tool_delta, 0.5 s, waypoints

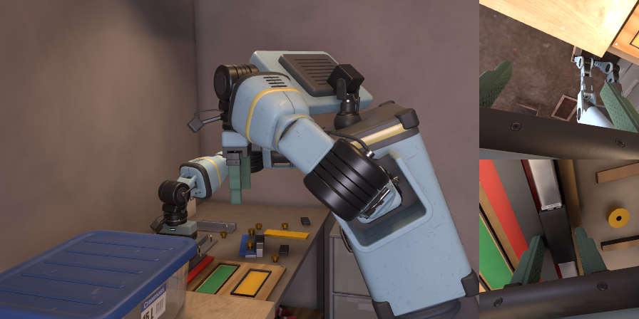R -198 538 1354, 0 100 0, -95 0 32, 39. L -5 224 926, 0 100 -1, 16 1 99, 110. Base. Camera 589, -1 17 98, 100 3 0

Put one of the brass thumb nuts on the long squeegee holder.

R472499466500500495503 L500500500
